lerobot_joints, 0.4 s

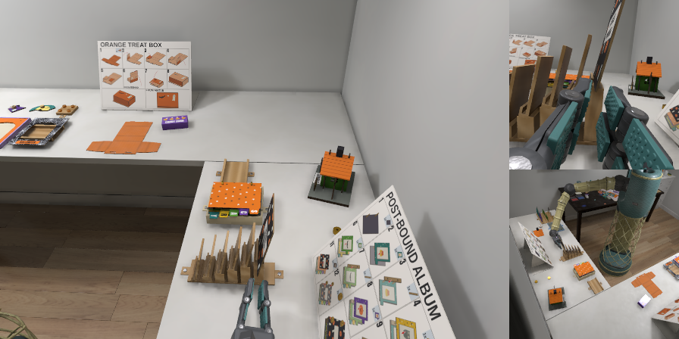R joints 79 63 45 66 57 -73 43, 777 -582 930, 68 73 10, 73 -65 -21, 18. Torso joints 814. Base. Camera 526 -903 1603, 48 61 -63, 78 -62 -1
{"j1.pos": 78.6, "j2.pos": 62.9, "j3.pos": 44.6, "j4.pos": 66.3, "j5.pos": 57.4, "j6.pos": -73.0, "j7.pos": 42.9, "grip.pos": 16, "t1.pos": 814.4, "forward.pos": 0.0, "left.pos": 0.0, "turn_left.pos": 0.0}

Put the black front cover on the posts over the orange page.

{"j1.pos": 78.5, "j2.pos": 61.5, "j3.pos": 45.0, "j4.pos": 65.9, "j5.pos": 58.2, "j6.pos": -72.2, "j7.pos": 42.9, "grip.pos": 16, "t1.pos": 814.4, "forward.pos": 0.0, "left.pos": 0.0, "turn_left.pos": 0.0}
